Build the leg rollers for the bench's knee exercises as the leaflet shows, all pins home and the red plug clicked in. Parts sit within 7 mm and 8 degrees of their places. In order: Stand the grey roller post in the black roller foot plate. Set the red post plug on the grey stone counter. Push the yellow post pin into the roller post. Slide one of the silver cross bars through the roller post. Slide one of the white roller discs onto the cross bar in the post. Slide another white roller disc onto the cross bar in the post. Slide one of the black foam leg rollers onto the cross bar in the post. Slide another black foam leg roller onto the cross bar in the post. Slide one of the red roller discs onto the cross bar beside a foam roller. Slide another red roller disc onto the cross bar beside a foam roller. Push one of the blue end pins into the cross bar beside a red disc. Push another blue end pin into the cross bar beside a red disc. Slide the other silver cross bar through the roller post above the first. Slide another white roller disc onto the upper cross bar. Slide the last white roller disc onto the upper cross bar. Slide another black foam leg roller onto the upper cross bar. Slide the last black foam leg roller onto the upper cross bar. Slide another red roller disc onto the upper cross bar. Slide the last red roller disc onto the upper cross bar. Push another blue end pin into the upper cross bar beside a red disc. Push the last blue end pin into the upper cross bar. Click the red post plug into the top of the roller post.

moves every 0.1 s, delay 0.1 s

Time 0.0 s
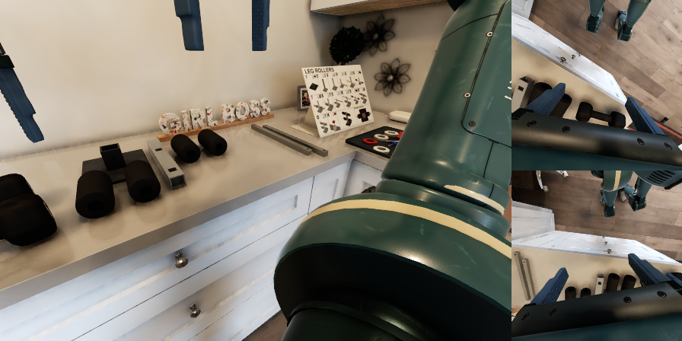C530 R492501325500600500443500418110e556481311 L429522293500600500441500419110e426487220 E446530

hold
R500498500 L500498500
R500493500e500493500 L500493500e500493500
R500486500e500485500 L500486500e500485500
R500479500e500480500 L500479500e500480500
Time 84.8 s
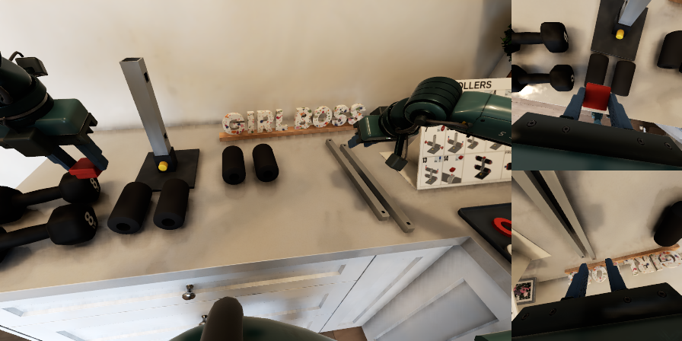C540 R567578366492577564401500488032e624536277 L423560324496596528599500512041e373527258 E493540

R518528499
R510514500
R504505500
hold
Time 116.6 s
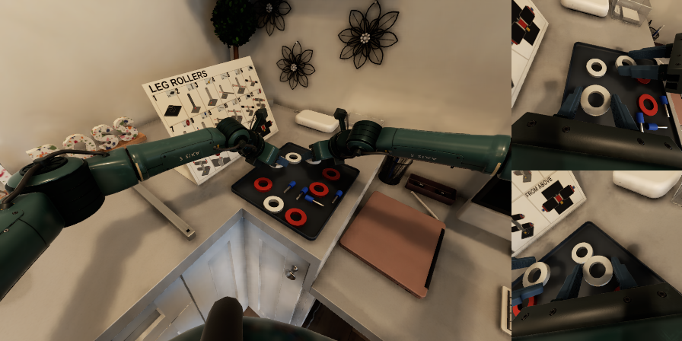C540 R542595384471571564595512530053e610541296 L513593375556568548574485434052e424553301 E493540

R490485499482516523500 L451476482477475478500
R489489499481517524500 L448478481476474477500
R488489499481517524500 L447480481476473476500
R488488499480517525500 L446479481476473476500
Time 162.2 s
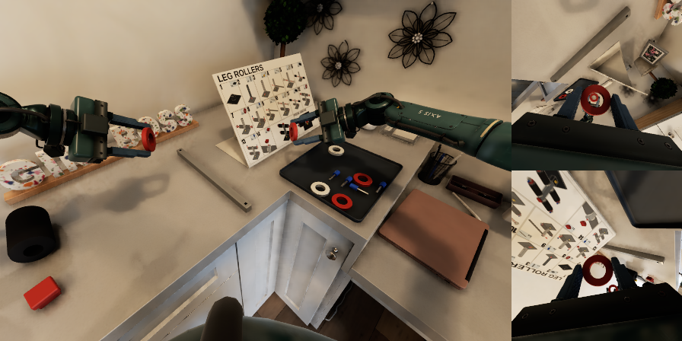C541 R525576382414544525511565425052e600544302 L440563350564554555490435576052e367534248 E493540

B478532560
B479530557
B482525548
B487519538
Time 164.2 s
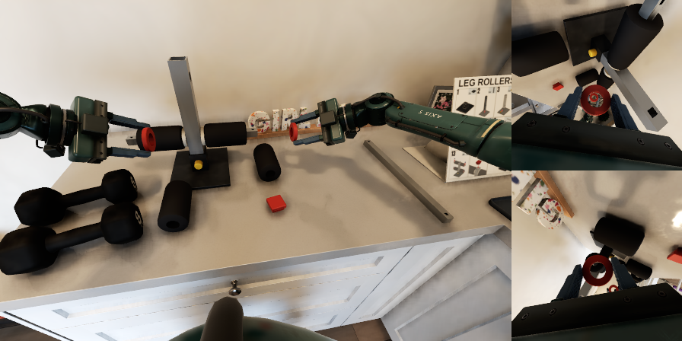C540 R525576382414544526511565425052e605543301 L440563350564554555490435576052e370534253 E493540

hold
hold
hold
hold
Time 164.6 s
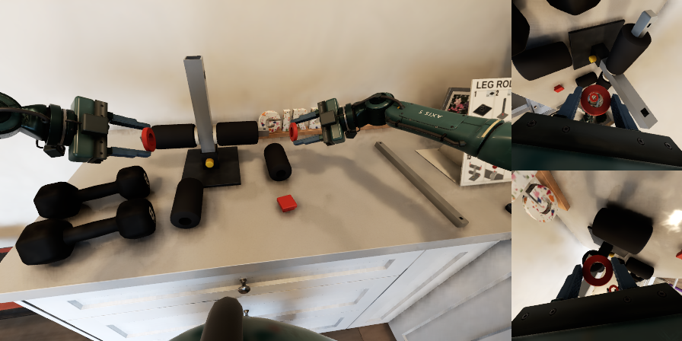C540 R525576382414544526510565425052e604543300 L440563350564554555490435576052e369534253 E493540

hold
hold
hold
R497502504 L488503508
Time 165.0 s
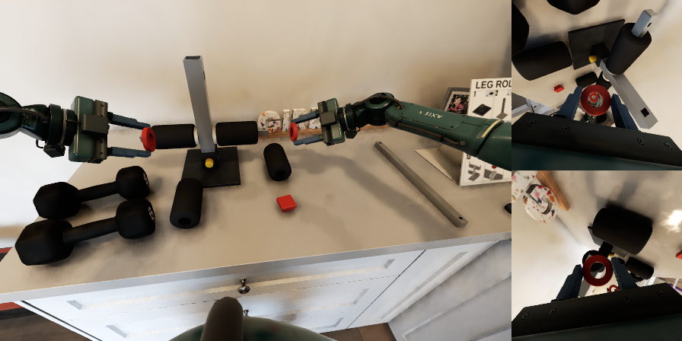C540 R525576382414544526510565425052e604544300 L440563350564554555490435576052e369534253 E493540

R493504508 L476506516
R489506511500501500500 L465510524500501500500
R487506512 L459512529
R487506512 L456513533500501500500
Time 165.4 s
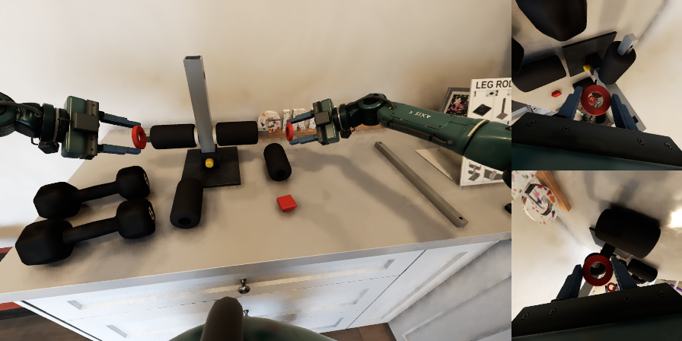C540 R522578386414544526510565425052e601544303 L429566357565554554491435576052e370536255 E493540

R488505511500501499500 L457514534
R489504509 L460516536500500501500
R490503506500501500500 L465517538
R491503504 L479517535
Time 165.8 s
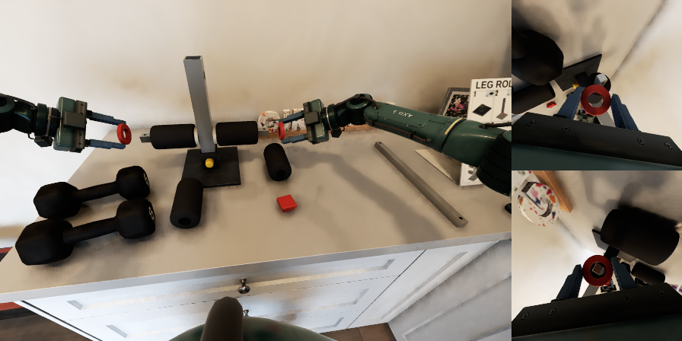C540 R517580390415544527510565424052e595546307 L411572372566554553492436576052e375541266 E493540

R491501503 L493516530
R490500502 L505512521
R491500500 L512507513
R495500499 L509502506
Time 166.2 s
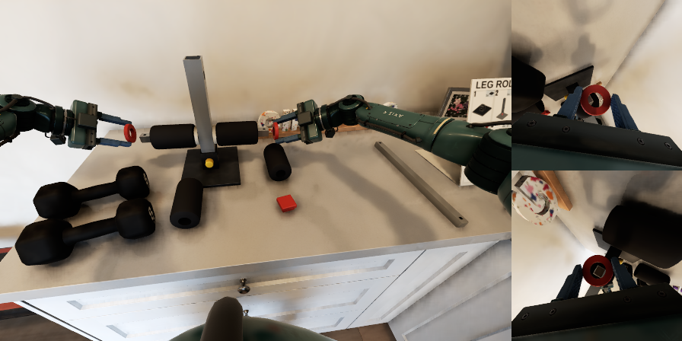C540 R512581391415544527509565424052e592546308 L410578383565554553492436576052e385545279 E493540

hold
hold
L500500500500501500500
hold
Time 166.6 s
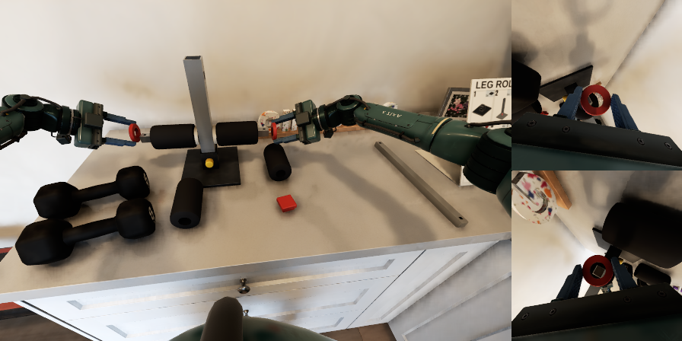C540 R512581391415544528509565424052e592546309 L411578384565554553491435576052e387545280 E493540

hold
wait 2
R499500500 L501500500
R498499500 L503500500
R497499499 L505500500500501500500
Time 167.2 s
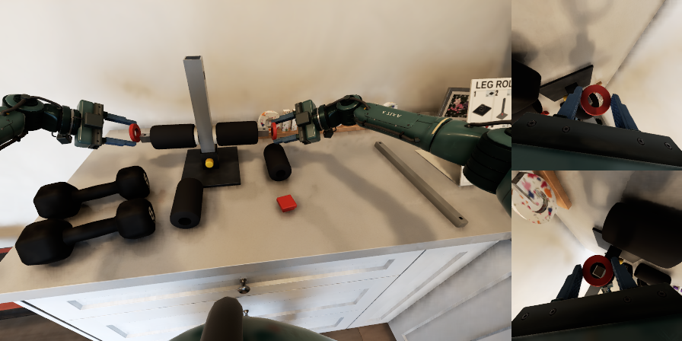C540 R511580391415544528509565424052e592546309 L412578384566554553492435576052e387545281 E493540

R496499499 L506500500
R496499499500500501500 L507500500500501500500
R496499499 L505500500
R496499499
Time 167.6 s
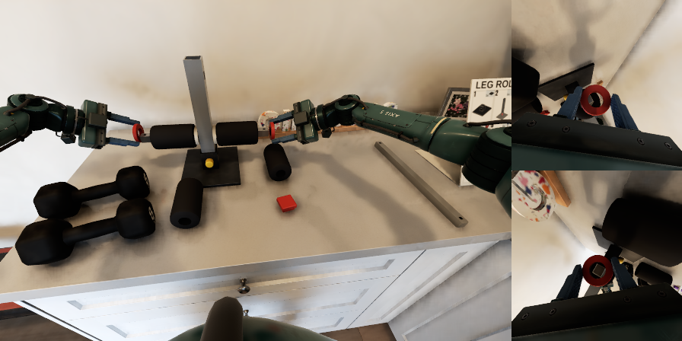C540 R510580390414543528508565424052e591546309 L414578384566554552493436576052e387545281 E493540

R495500499 L501500500
R495500500
R496500500
R496500500
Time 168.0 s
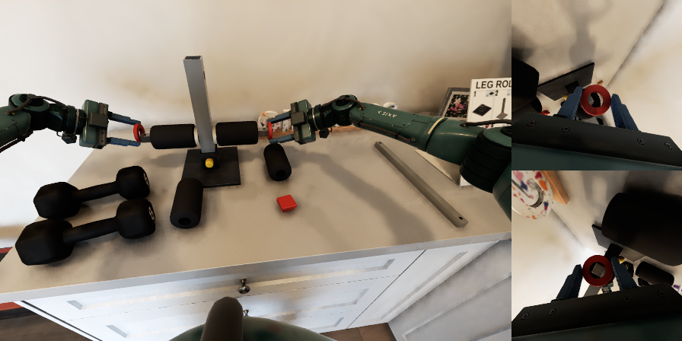C540 R508580390414543527509565424052e591546309 L415578384566554552493435576052e387545281 E493540

R495499499
R495499499
R496500500
R498500500
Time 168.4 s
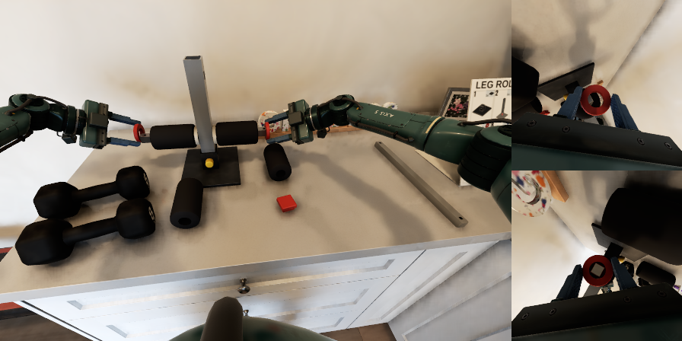C540 R506580390414544527509565424052e590546310 L415578384566554552493436576052e387545281 E493540

hold
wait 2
R496500500500499500500 L500500499
R492500500500498500500 L501500498
R487500501500498500500 L500500497500499499500
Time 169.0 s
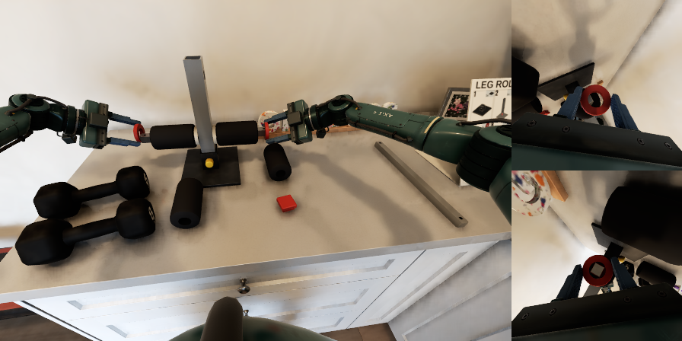C540 R505580390414543527509565424052e589546310 L415578384566554552493435576052e387545281 E493540

R486500501501498500500 L500500496500498499500
R489500500
R494500500500500500514
R498500500
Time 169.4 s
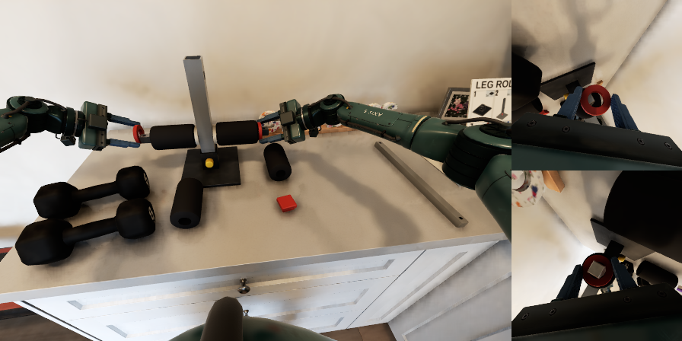C540 R500580390413543525511565425052e585546312 L415578383566554553491436576052e385545279 E493540

hold
hold
R502500501
R511500502 L497500499
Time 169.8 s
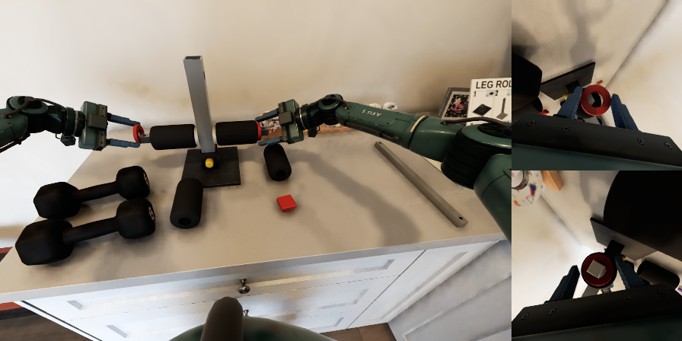C540 R500580390413543525511565425066e585546312 L415578383566554553491436576052e385545279 E493540

R521499504 L495501497
R524493510 L495503495
R520488517 L497505494
R509485518 L498505494
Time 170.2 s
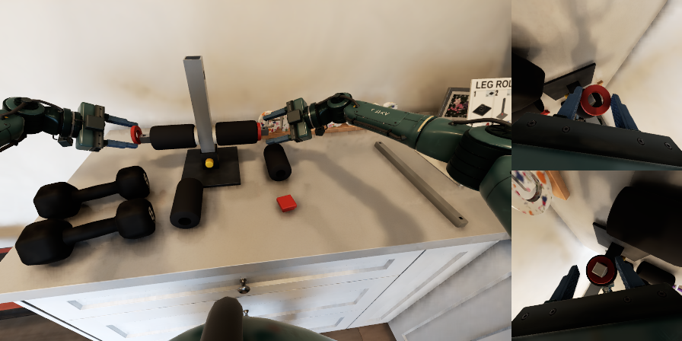C540 R507579392414543525511565425066e586546311 L413579382566554553491435576052e384545278 E493540

R501487515 L499505495
R499492509
hold
L501500499
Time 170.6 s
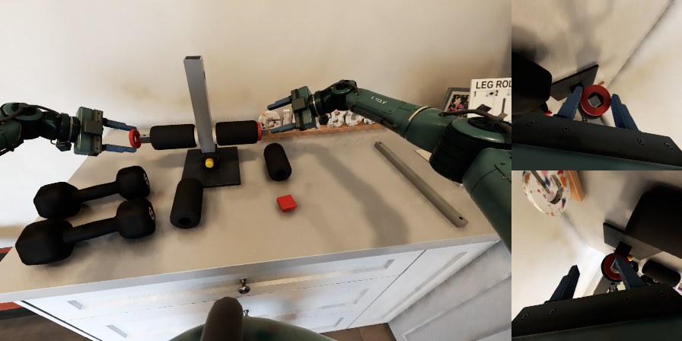C540 R509574399413543525511565425066e580545314 L413581380566554553491435576052e382546276 E493540

hold
hold
R499500500
R498500499 L502500501
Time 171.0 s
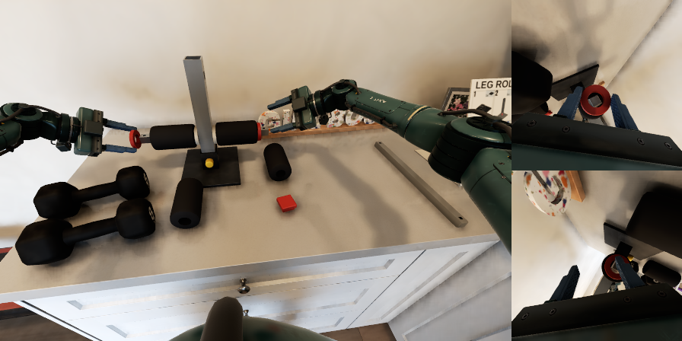C540 R509574399413543525511565425066e580545314 L413581379566554553491436576052e382546275 E493540

R495500499 L504499501500500501500
R495500499 L505499501
R496500499 L504499501
L505500501
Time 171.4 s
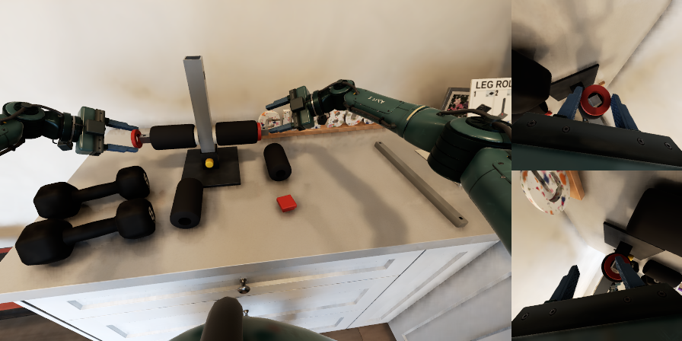C540 R507574398413543525511565425066e580545314 L414580380565554553492435576052e382545275 E493540

L505499501
L504500501
L504500501
L505500500
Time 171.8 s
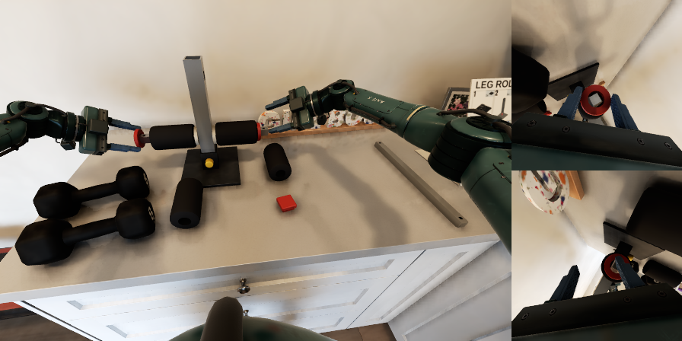C540 R507574398414544525511565425066e580544314 L416580380565554553492435576052e382545276 E493540

L505500500
L503500501
L502500501
L501500500
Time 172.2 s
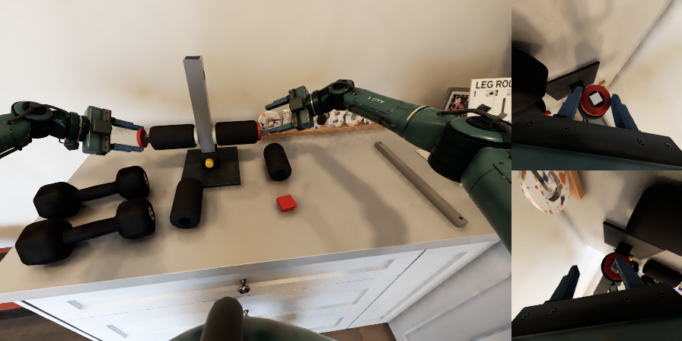C540 R507574398414544525511565425066e580544314 L418580380565554553492435576052e383545276 E493540

hold
hold
R499501501 L503500500
R499501501499500500500 L508500501
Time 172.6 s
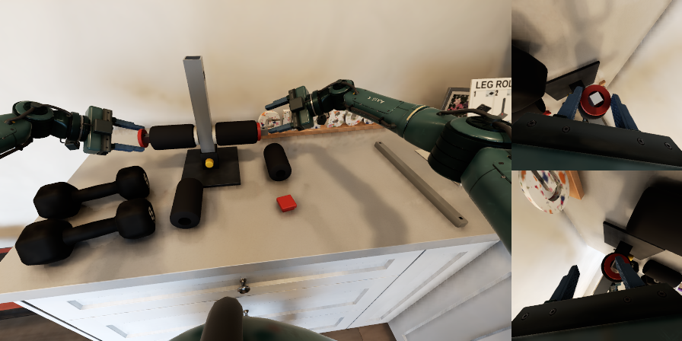C540 R507574398414544525511565425066e580544314 L418580380565554553492435576052e383545276 E493540

L513500501
L514500501
L511500501
L506500501
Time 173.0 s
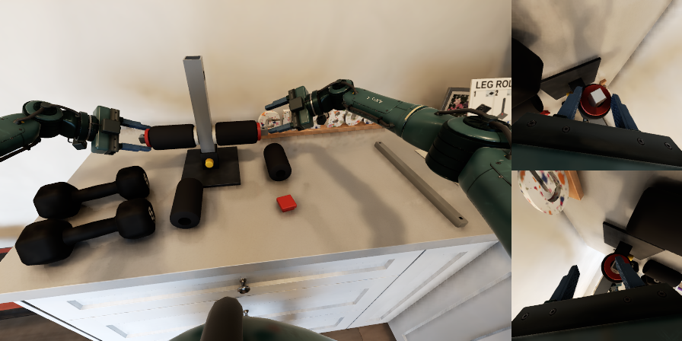C540 R507574398414544525511564424066e579545314 L423580381565554553492435576052e383545276 E493540

hold
hold
L501500500500500500514
hold
hold
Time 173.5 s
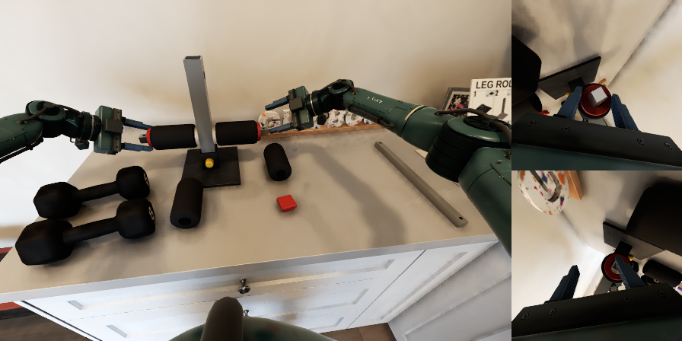C540 R507574398414544525511564424066e579545314 L424580381565554553492435576058e383545277 E493540

hold
R504500500 L495496496
R512500500 L487490489
R515500492500497496460 L481484484
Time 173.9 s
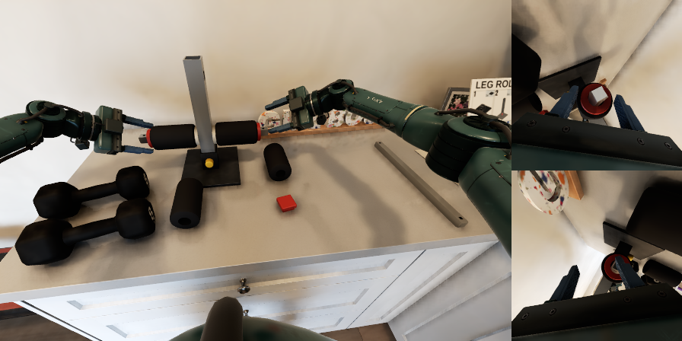C540 R507574398413544524511564424066e579545314 L424580380565554553492436576066e383545276 E493540

R511501478498491488460 L480482481
R505502467497487482460 L493487476496503501460
R502503461496486480466 L515496469491506503460
R502503460496486479500 L536504464487509505460e497482493
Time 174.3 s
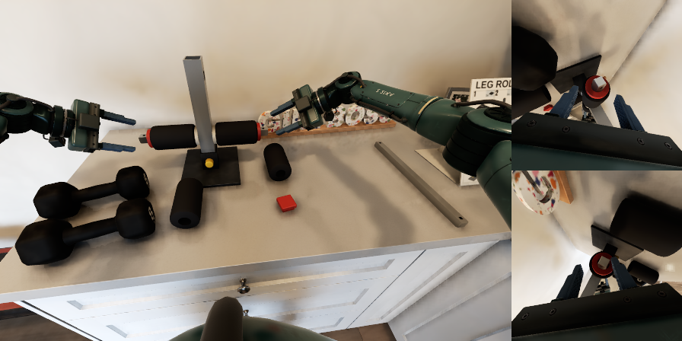C540 R512575390419557514529560425047e584539313 L417573372565556551493437577065e377541269 E493540

R502503460496485479500 L546506460485511506465
R500503460496484479500e494474499 L549506457484511506500
R499504462496485479500e490475500 L548507456484511507500
R497505463496485478500 L549507455484512507500
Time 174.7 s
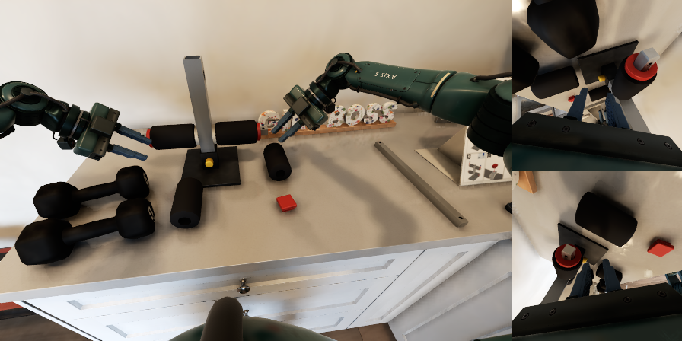C540 R513576373439579495560542432022e584529311 L435575356566569529509454588029e377534267 E493540

R495507465496485479500 L548507456483512507500
R492508469496486480500 L548508457482512507500
R490509475497488482500 L546508459482512507500
R489509481497489485500 L541508464484512506500
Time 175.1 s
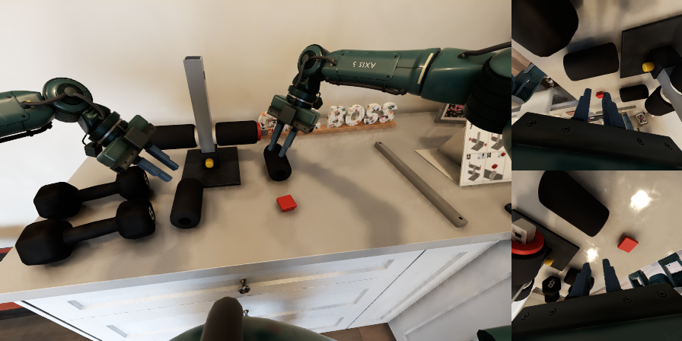C540 R511579358469593481583517446022e577521312 L455579337560580500528479593021e382530274 E493540

R490507487498492489500 L532508472487510505500
R492505492498495493500 L521506482491506503500
L509502492
R499501499 L502500498499501500500
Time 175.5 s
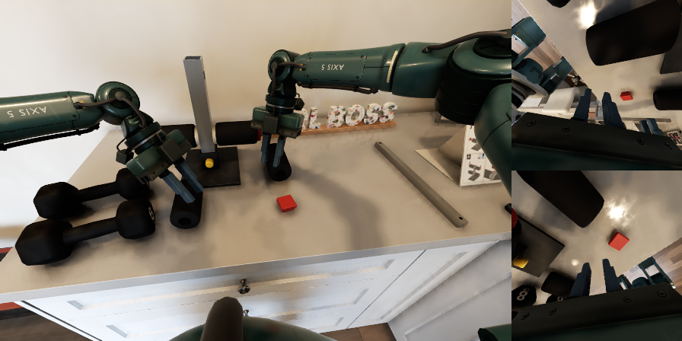C540 R507582352488596475590500457022e567519314 L469582325552582477542499591021e390528282 E493540

hold
hold
B500498498
B501494491
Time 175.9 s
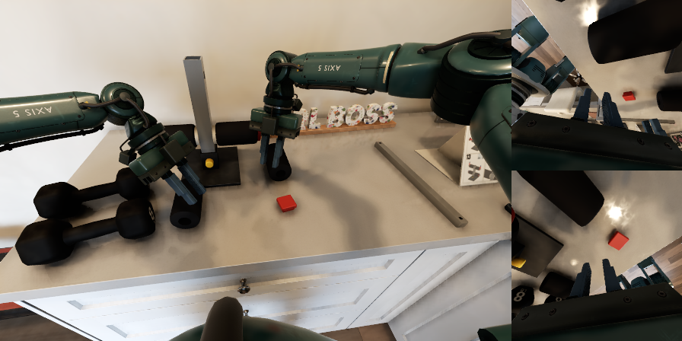C540 R507583352488596475590500457022e567519314 L470582324552582475543500590021e391528283 E493540

B503488480
B505482470
B506476461
B507471453
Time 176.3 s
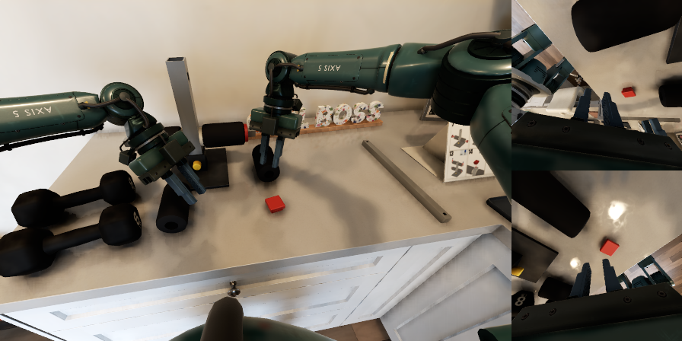C540 R507582352488596475590500457022e567520314 L470582324552582476543500590021e390528283 E493540

B507468448
B507465443
B507464441
B508464440
